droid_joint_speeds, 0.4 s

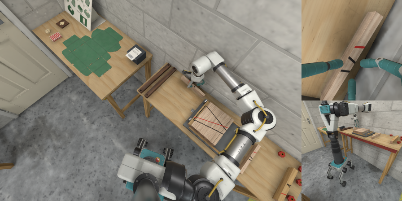R joints 97 31 -92 80 -102 86 -102, 668 -117 880, 21 -11 -97, 85 -47 24, 35, tips 0 -24 199, 21 12 199, -21 12 200. Torso joints 286. Base. Head 20 69. Camera 110 13 1785, 34 13 -93, 34 -94 0

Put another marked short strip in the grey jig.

[-0.06, 0.00, -0.02, -0.01, -0.04, -0.06, 0.00, 0.80, 0.000, 0.000, 0.000, 0.000, 0.000, 0.000, 0.000, 0.000, 0.000, 0.000, 0.000, 0.000, 0.000, 0.00, 0.00]
